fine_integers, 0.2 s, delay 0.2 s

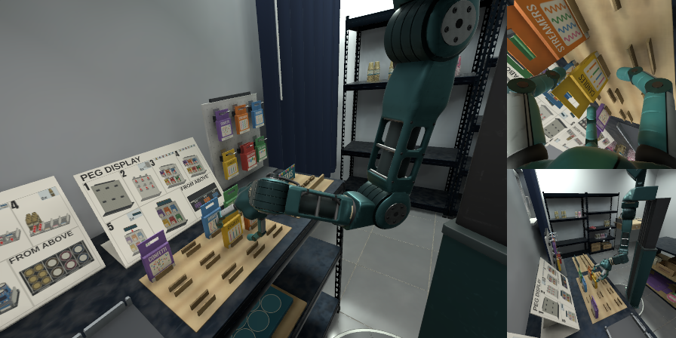R 313 335 79, 53 31 -79, -78 55 -31, 88, tips 0 -53 152, 45 26 152, -46 26 153. Base. Camera -236 462 462, 88 -31 -37, -37 -92 -11
31323,33549,7929,-12491,21419,-22,8827,0,-5252,15232,4489,2592,15206,-4586,2648,15252,0,0,0

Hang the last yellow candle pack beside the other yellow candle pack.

31976,33919,5709,-12486,21413,-9,7085,0,-4355,15189,3492,2020,15159,-3593,2057,15206,0,-5,-2
